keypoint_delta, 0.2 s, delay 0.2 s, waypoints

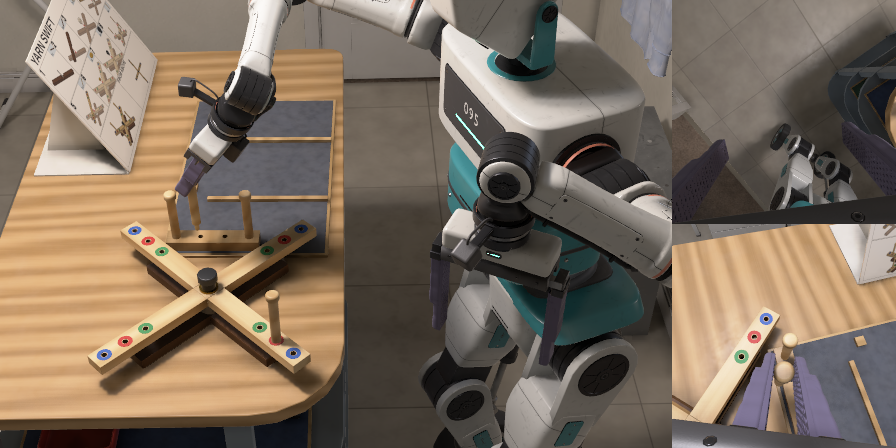R -284 1117 1433, -48 85 22, 41 0 91, 21. L 165 965 920, 0 100 0, -89 0 46, 128. Base. Camera 1287, -2 65 76, 100 3 0

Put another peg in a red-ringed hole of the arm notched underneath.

R492488410504501484476500451 L500500499 B500500500
